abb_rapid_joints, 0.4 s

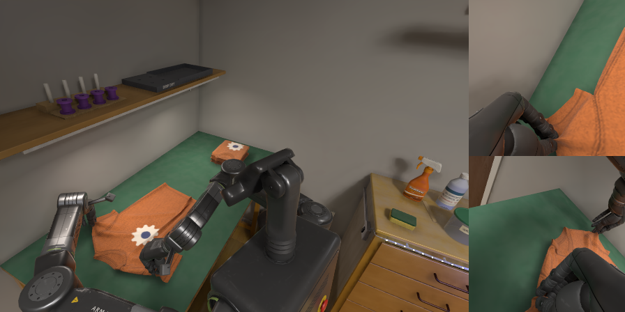R joints 98 5 -94 114 -130 80 -98, 387 130 35, 1 0 -100, 85 53 1, 0, tips 15 36 123, 21 48 125, 3 46 125, -12 47 122, -28 49 110. L joints 94 28 -85 56 79 -53 10, 727 188 36, 1 0 -100, -94 34 -1, 0, tips 14 -39 125, 22 -49 125, 7 -51 126, -13 -47 122, -28 -49 110. Torso joints 186. Base. Camera -69 336 776, 54 -66 -52, -74 -67 8
T_ROB_R: MoveAbsJ [98.0,4.7,-94.3,114.3,-130.3,80.1,-97.8], vmax, fine, tool0;
T_ROB_R: g_MoveTo 0.0;
T_ROB_R: Set_thumb [15.5,36.2,123.3];
T_ROB_R: Set_index [21.3,48.3,125.0];
T_ROB_R: Set_middle [3.4,45.8,125.0];
T_ROB_R: Set_ring [-12.2,47.0,121.7];
T_ROB_R: Set_little [-27.9,49.2,109.7];
T_ROB_L: MoveAbsJ [94.4,28.3,-85.2,56.3,78.9,-52.7,10.1], vmax, fine, tool0;
T_ROB_L: g_MoveTo 0.0;
T_ROB_L: Set_thumb [14.3,-39.4,124.6];
T_ROB_L: Set_index [21.8,-48.7,125.2];
T_ROB_L: Set_middle [6.8,-51.0,125.5];
T_ROB_L: Set_ring [-12.6,-46.9,121.5];
T_ROB_L: Set_little [-27.5,-48.8,109.5];
Set_torso [186.1];
Set_base [0.0,0.0,0.0];

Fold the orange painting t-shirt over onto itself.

T_ROB_R: MoveAbsJ [100.9,4.1,-90.9,114.4,-125.8,81.5,-99.2], vmax, fine, tool0;
T_ROB_R: Set_thumb [20.3,71.7,104.2];
T_ROB_R: Set_index [18.1,25.8,112.8];
T_ROB_R: Set_middle [5.5,35.7,118.9];
T_ROB_R: Set_ring [-12.2,47.6,121.7];
T_ROB_R: Set_little [-27.8,49.1,109.7];
T_ROB_L: MoveAbsJ [96.8,30.6,-84.8,60.3,76.4,-53.9,12.8], vmax, fine, tool0;
T_ROB_L: Set_thumb [20.3,-80.2,101.4];
T_ROB_L: Set_index [17.9,-25.6,113.4];
T_ROB_L: Set_middle [5.0,-39.8,119.6];
T_ROB_L: Set_ring [-12.6,-46.8,121.5];
Set_base [0.0,-0.1,0.0];
